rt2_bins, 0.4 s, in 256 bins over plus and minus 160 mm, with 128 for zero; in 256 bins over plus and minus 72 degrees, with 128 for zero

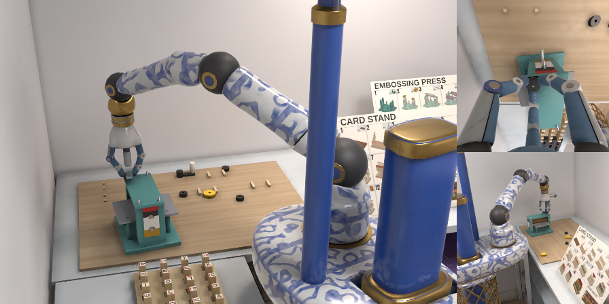R 582 311 161, 0 0 -100, -72 -70 1, 18, tips 0 -16 145, 15 8 146, -14 10 146. Base. Camera -883 789 935, 80 -43 -43, -48 -88 -1

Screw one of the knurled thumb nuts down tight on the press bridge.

0 128 128 128 128 128 188 213 128 119 130 138 132 132 119 136 132 128 128 128
